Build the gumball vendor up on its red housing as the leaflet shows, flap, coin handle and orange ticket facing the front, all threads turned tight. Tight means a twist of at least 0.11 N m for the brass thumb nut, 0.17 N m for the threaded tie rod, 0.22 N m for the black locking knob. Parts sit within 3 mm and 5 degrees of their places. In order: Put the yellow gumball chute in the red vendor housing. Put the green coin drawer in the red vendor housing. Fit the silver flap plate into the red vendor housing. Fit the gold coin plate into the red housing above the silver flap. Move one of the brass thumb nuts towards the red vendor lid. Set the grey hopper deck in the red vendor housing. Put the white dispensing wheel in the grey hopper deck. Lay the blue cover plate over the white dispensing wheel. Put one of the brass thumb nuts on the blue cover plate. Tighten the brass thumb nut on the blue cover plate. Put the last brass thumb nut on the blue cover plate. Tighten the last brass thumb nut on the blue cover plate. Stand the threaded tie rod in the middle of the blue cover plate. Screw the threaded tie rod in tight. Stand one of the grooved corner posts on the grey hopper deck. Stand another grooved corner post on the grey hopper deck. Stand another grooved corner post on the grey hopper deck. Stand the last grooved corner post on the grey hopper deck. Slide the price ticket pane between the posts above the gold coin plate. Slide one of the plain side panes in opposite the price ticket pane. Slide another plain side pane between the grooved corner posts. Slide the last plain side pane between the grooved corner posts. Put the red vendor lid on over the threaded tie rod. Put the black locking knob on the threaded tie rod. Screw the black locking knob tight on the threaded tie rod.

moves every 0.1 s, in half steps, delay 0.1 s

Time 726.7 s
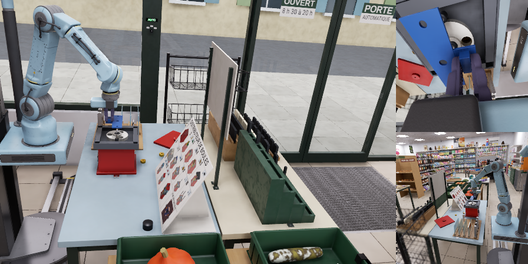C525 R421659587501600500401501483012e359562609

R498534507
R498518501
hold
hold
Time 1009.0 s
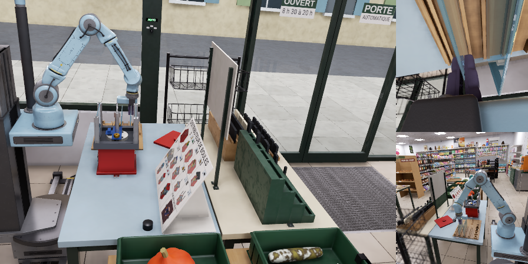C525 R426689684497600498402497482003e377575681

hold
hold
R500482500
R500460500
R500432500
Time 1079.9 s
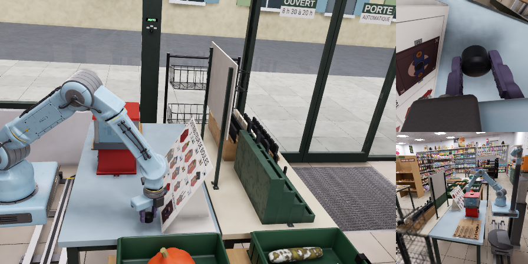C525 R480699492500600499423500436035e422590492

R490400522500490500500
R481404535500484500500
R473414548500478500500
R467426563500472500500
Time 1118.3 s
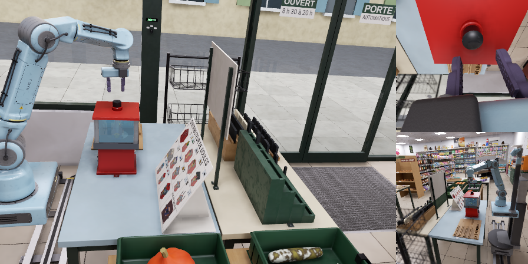C525 R433620592501600500408501461044e379563530

R501446502
R503470503
hold
R500498500
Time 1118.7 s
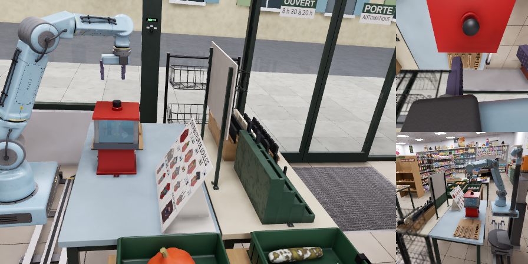C525 R433612592501600500408500461072e379563531

hold
hold
hold
hold
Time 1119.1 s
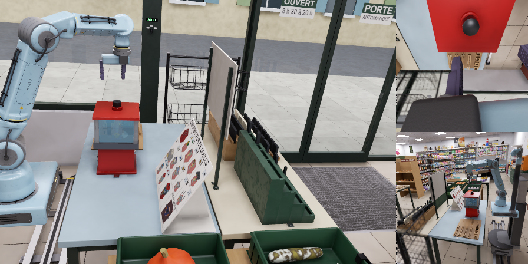C525 R433612592501600499408500461072e379563531

hold
hold
hold
hold
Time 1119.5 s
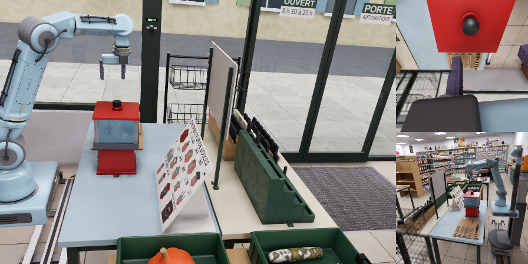C525 R433612592501600499408500461072e379563531

done
